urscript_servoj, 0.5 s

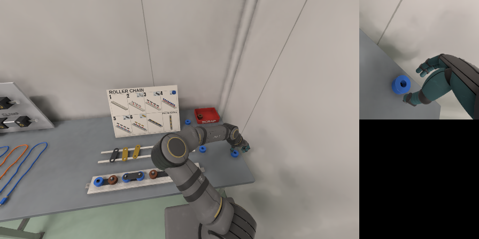R joints -48 59 -83 124 45 35 35, 385 -222 54, 0 0 -100, 1 -100 0, 52, tips 12 8 105, 18 72 105, 4 72 106. Torso joints 552. Base. Head -8 43. Camera 22 148 669, 72 -10 -68, -14 -99 0
servoj([-0.8425, 1.0269, -1.4504, 2.1564, 0.7789, 0.6117, 0.6124])
rq_move(92)
set_thumb([0.012, 0.008, 0.105])
set_index([0.018, 0.072, 0.105])
set_middle([0.004, 0.072, 0.106])
set_torso([0.552])
set_base([0.000, 0.000, 0.0000])
set_head([-0.1379, 0.7517])

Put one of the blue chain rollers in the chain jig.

servoj([-0.7605, 1.0800, -1.3289, 2.1131, 0.8463, 0.5522, 0.6234])
rq_move(93)
set_thumb([0.012, 0.007, 0.105])
set_base([0.000, 0.000, 0.0001])
